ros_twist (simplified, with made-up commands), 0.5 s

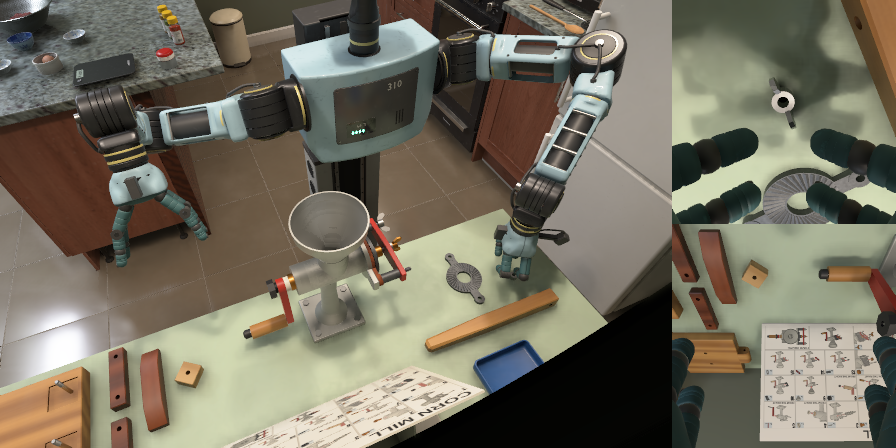R 300 -489 292, 50 0 -87, 0 100 0, 112, tips 19 -66 131, 19 66 131, -19 66 131, -19 -66 131. L 454 162 40, 1 -5 -100, 84 -55 3, 27, tips 19 22 109, 19 -22 109, -19 -21 109, -19 21 109. Base. Camera 828 -359 832, -62 21 -76, 38 92 -5

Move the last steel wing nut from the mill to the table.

right_twist: {linear: {x: 0.000, y: 0.001, z: 0.000}, angular: {x: 0.00, y: 0.00, z: 0.00}}
right_gripper: {position: 0.112}
right_thumb: {thumb_x: 0.000, thumb_y: 0.000, thumb_z: 0.000}
right_index: {index_x: 0.000, index_y: 0.000, index_z: 0.000}
right_middle: {middle_x: 0.000, middle_y: 0.000, middle_z: 0.000}
right_ring: {ring_x: 0.000, ring_y: 0.000, ring_z: 0.000}
left_twist: {linear: {x: -0.101, y: -0.140, z: 0.117}, angular: {x: -1.11, y: -0.42, z: -1.01}}
left_gripper: {position: 0.027}
left_thumb: {thumb_x: 0.000, thumb_y: 0.000, thumb_z: 0.000}
left_index: {index_x: 0.000, index_y: 0.000, index_z: 0.000}
left_middle: {middle_x: 0.000, middle_y: 0.000, middle_z: 0.000}
left_ring: {ring_x: 0.000, ring_y: 0.000, ring_z: 0.000}
cmd_vel: {linear: {x: 0.000, y: 0.000}, angular: {z: 0.000}}
